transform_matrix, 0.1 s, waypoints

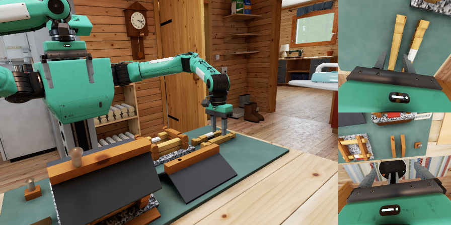R 485 -126 1102, 0 0 -100, 0 -100 0, 110. L 658 380 830, 0 1 -100, -100 8 0, 46. Camera 1182 -295 1151, -76 60 -26, 63 77 -8
right matrix: 1.000 -0.001 -0.002 0.485 -0.001 -1.000 -0.001 -0.126 -0.002 0.001 -1.000 1.102; gripper: 0.110
left matrix: -0.081 -0.997 -0.001 0.658 -0.997 0.081 0.006 0.380 -0.006 0.002 -1.000 0.830; gripper: 0.046

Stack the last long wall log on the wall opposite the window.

right matrix: 1.000 -0.001 -0.001 0.485 -0.001 -1.000 0.000 -0.125 -0.001 0.000 -1.000 1.102
left matrix: -0.075 -0.997 -0.002 0.659 -0.997 0.075 0.001 0.380 -0.001 0.002 -1.000 0.820
